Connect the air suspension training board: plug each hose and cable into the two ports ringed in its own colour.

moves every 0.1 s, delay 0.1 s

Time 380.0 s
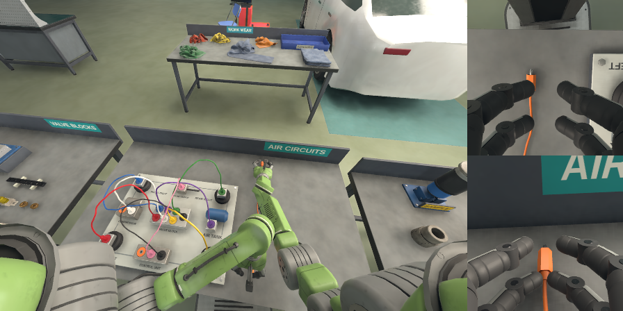C553 R540695386516548586598501481020t519482647i518518647m482509646r482490647e543642260 L509677262497598481401500515019t518518647i518483646m482482647r482518647e444625239

R521484484475511506500 L490517491486481501500
R518489480473509508500 L500507493479482499500
R514491479474507509500 L507498496476484497500
R510492479476506508500 L509495497477488497500
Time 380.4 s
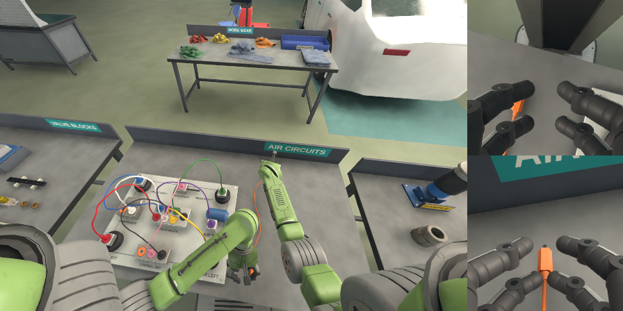C552 R549690378521575562594501467020t519482647i518518647m482509646r482490647e545634263 L507682259505591459401500489019t518518647i518483646m482482647r482518647e443626237

R506493483482504506500 L508495497483492497500
R503495488488502504500 L505497497490495498500
L502499497496497499500
L500499498
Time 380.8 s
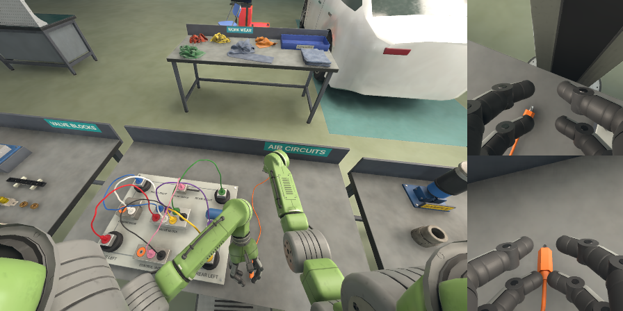C553 R551689371517589543593501463020t519482647i518518647m482509646r482490647e545629267 L510680257513580441403499478019t518518647i518483646m482482647r482518647e447624239

L499499499500500500500
hold
R501499499499500500500
hold
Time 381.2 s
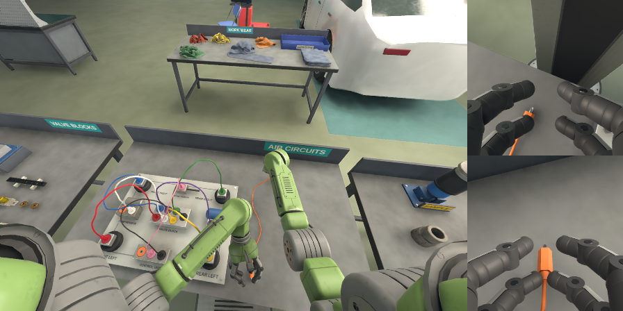C552 R551689371517589543593500463020t519482647i518518647m482509646r482490647e545628268 L510680257513579441403500477019t518518647i518483646m482482647r482518647e447623239

R500499499 L500500499
hold
hold
R500497499e500497500 L500497499e500500500
R500490499e500490500 L500491499e500494500
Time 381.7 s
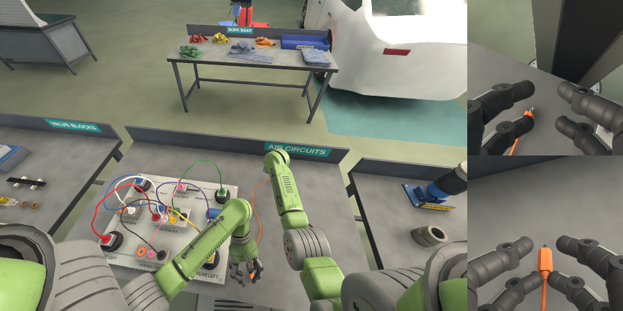C552 R551688371517589542593500463020t519482647i518518647m482509646r482490647e545628268 L510680257513579441403500477019t518518647i518483646m482482647r482518647e447624239

R500482499e500484500 L500482499e500485500
R500475499e500480500 L500476499e500479500
R500476499e500479500 L500476499e500478500
R500478499e500479500 L500479499e501479501
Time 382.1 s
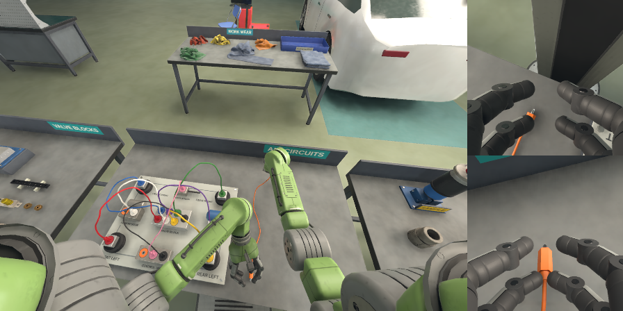C552 R551687371517589542593500463020t519482647i518518647m482509646r482490647e545629268 L510678257514579441403500477019t518518647i518483646m482482647r482518647e447625239

R500484499e500480500 L499485499e501482501
Re500488500 Le500490500
hold
hold
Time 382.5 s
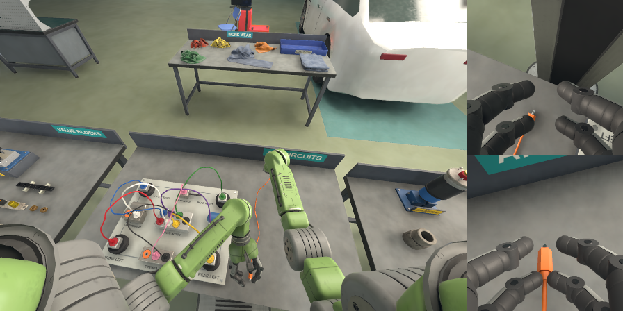C552 R551689371517589542593500463020t519482647i518518647m482509646r482490647e545628268 L509680257513579441403499477019t518518647i518483646m482482647r482518647e447624239

R499498500
hold
B501501498
B505504490
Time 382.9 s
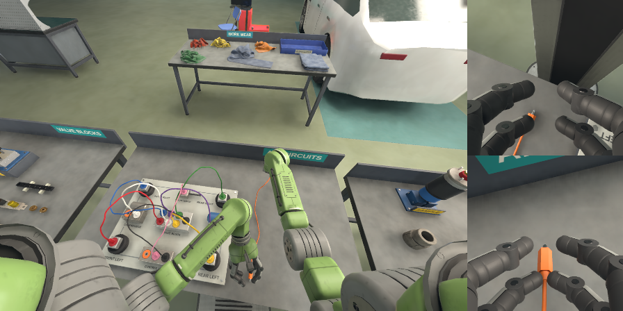C552 R551688371517589542593500463020t519482647i518518647m482509646r482490647e545628268 L510680257513579441403500477019t518518647i518483646m482482647r482518647e447624239

B511509478
B513511473
B509508482
hold
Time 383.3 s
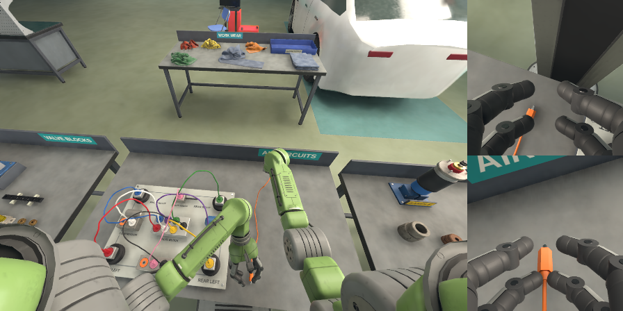C552 R551688372517589542593500463020t519482647i518518647m482509646r482490647e545628268 L509680257513579441403499477019t518518647i518483646m482482647r482518647e447624239

L501499497
hold
hold
hold
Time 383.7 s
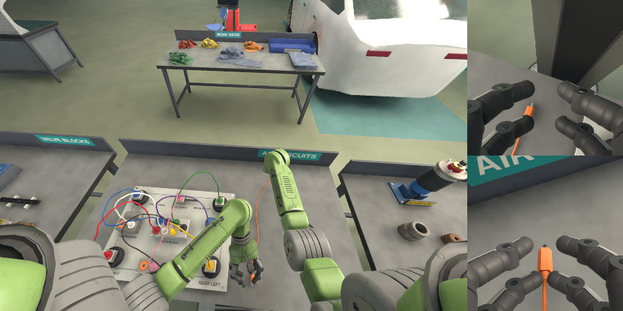C552 R551688371517589542593500463020t519482647i518518647m482509646r482490647e545628268 L510680257513580441403500477019t518518647i518483646m482482647r482518647e447624239

hold
hold
hold
hold
